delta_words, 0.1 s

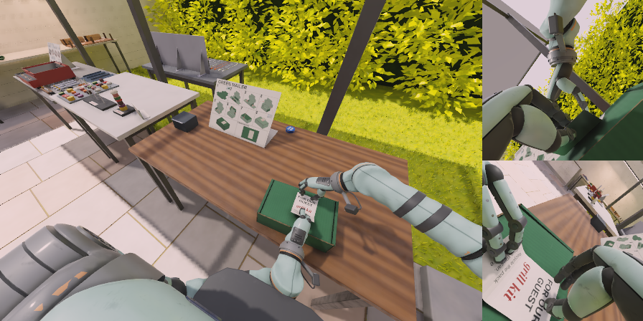R 223 512 309, -7 100 5, -81 -9 58, 22, tips 13 22 104, 18 57 105, 4 57 105. L 187 517 234, 35 57 74, -25 82 -51, 0, tips 13 -34 103, 18 -42 105, 3 -43 105. Base. Head 26 42. Camera 620, -2 72 69, 100 3 0

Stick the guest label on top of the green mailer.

R down 17 near 1 tipaway 0 open 1t500500500i500500500m500500500 L up 1 near 1 tipaway 0t502490496i499508497m501504498 B500500500
